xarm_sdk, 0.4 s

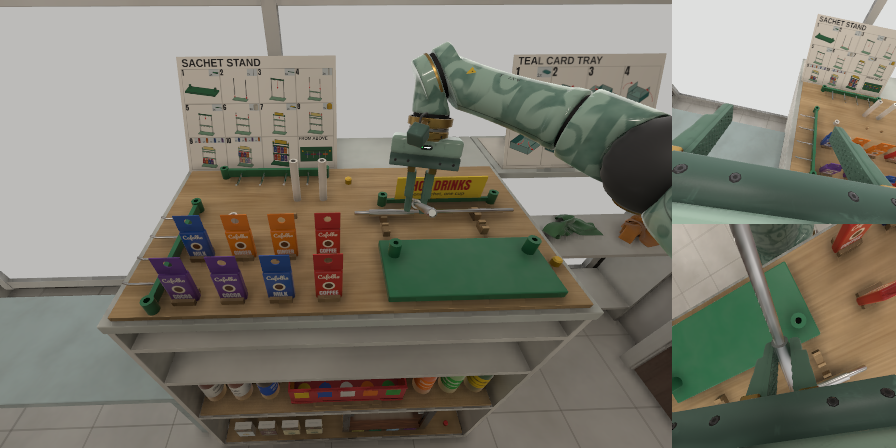R 570 -205 136, -30 9 -95, 34 94 -2, 15. L 466 403 390, 84 1 -54, -4 -100 -8, 110. Base. Head -7 42. Camera 164 -10 481, 73 -9 -68, -12 -99 0
right.set_servo_cartesian([570.3, -205.5, 136.0, -179.1, -18.1, 159.6])
right.set_gripper_position(115)
left.set_servo_cartesian([465.5, 403.1, 390.4, -171.3, -57.1, -9.4])
left.set_gripper_position(850)
base.move(0.0, 0.0, 0.0)
head.move(-7.2, 42.5)

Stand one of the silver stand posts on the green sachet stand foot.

right.set_servo_cartesian([552.9, -189.5, 161.1, -180.0, -36.2, 129.8])
right.set_gripper_position(3)
left.set_servo_cartesian([465.3, 402.8, 390.4, -171.3, -57.1, -9.4])
